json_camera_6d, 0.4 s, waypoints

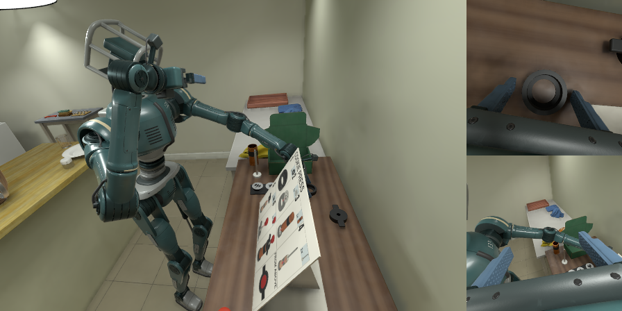R -145 -216 649, 36 -24 90, 93 1 -37, 110. L 346 150 1012, 51 79 33, -26 51 -82, 91. Base. Camera 698, -13 -86 -50
{"right": {"position": [-0.145, -0.216, 0.649], "rotation": [-0.083, -0.970, -0.227, 0.930, 0.006, -0.367], "gripper": 0.110}, "left": {"position": [0.346, 0.150, 1.012], "rotation": [0.820, -0.335, -0.464, -0.256, 0.511, -0.820], "gripper": 0.091}, "base": [0.000, 0.000, 0.000]}

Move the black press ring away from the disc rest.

{"right": {"position": [-0.145, -0.216, 0.649], "rotation": [-0.083, -0.970, -0.227, 0.930, 0.007, -0.367], "gripper": 0.110}, "left": {"position": [0.346, 0.150, 1.012], "rotation": [0.816, -0.340, -0.467, -0.256, 0.513, -0.820], "gripper": 0.062}, "base": [0.000, 0.000, 0.000]}
